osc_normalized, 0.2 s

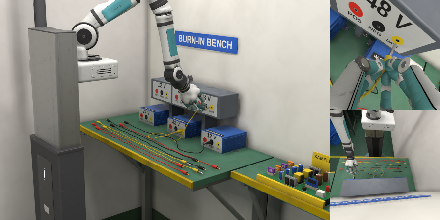R 568 -214 212, 69 -2 -72, -25 -94 -21, 7, tips 0 -11 146, 10 -3 146, 6 9 146, -6 11 147, -12 -6 146. Base. Camera -895 -1759 752, 60 76 -25, 78 -62 1

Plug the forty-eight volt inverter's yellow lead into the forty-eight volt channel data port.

[0.034, -0.011, 0.008, 0.011, 0.081, -0.007, 1.00, 0.000, 0.000, 0.000, 0.000, 0.000, 0.000, 0.000, 0.000, 0.000, 0.000, 0.000, 0.000, 0.000, 0.000, 0.000, 0.000, 0.000, 0.000]
